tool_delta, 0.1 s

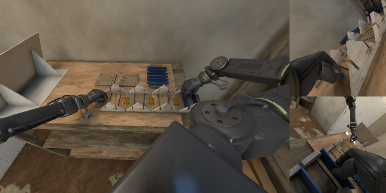R 222 455 375, -10 100 0, -98 -9 -18, 0, tips 13 33 104, 18 46 106, 4 44 104, -11 41 102, -24 42 92. L -223 489 382, 22 91 36, -48 42 -77, 0, tips 13 -30 104, 13 -49 105, 5 -37 62, -8 -34 56, -18 -33 50. Base. Head -44 50. Camera 526, 0 77 64, 100 0 0

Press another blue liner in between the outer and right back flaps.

R500498502500500500501t499509497i499493498m500498499r501499499l500500500 L500502504500500500513t498513502i500500500m499500500r500500500l500500500 B500500500
